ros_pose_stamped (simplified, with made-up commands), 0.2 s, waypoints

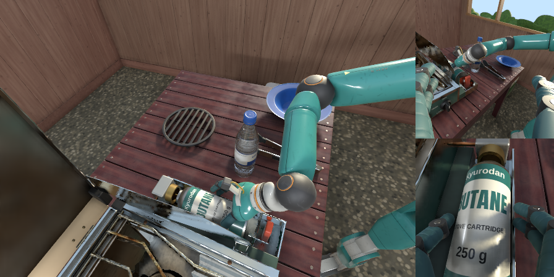R 624 -260 73, 61 -37 -70, -53 -85 -1, 81, tips 0 -51 145, 12 47 147, -12 47 147. L 475 128 311, -4 -99 -14, -99 2 15, 126, tips 0 75 145, 12 -74 147, -12 -74 147. Camera 671 -32 624, -14 -63 -76, -96 28 -6
right_pose: {position: {x: 0.6238, y: -0.2596, z: 0.0726}, orientation: {x: 0.886, y: -0.256, z: 0.371, w: 0.104}}
right_gripper: {position: 0.0805}
right_thumb: {thumb_x: 0.0000, thumb_y: -0.0506, thumb_z: 0.1453}
right_index: {index_x: 0.0115, index_y: 0.0467, index_z: 0.1465}
right_middle: {middle_x: -0.0115, middle_y: 0.0474, middle_z: 0.1467}
left_pose: {position: {x: 0.4748, y: 0.1282, z: 0.3108}, orientation: {x: 0.561, y: -0.506, z: 0.417, w: 0.506}}
left_gripper: {position: 0.1261}
left_thumb: {thumb_x: 0.0000, thumb_y: 0.0752, thumb_z: 0.1454}
left_index: {index_x: 0.0115, index_y: -0.0741, index_z: 0.1465}
left_middle: {middle_x: -0.0115, middle_y: -0.0741, middle_z: 0.1465}

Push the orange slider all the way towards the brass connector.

right_pose: {position: {x: 0.6238, y: -0.2596, z: 0.0728}, orientation: {x: 0.886, y: -0.256, z: 0.371, w: 0.104}}
right_gripper: {position: 0.0819}
right_thumb: {thumb_x: 0.0000, thumb_y: -0.0501, thumb_z: 0.1452}
right_index: {index_x: 0.0115, index_y: 0.0488, index_z: 0.1465}
right_middle: {middle_x: -0.0115, middle_y: 0.0493, middle_z: 0.1466}
left_pose: {position: {x: 0.4747, y: 0.1281, z: 0.3110}, orientation: {x: 0.561, y: -0.506, z: 0.417, w: 0.506}}
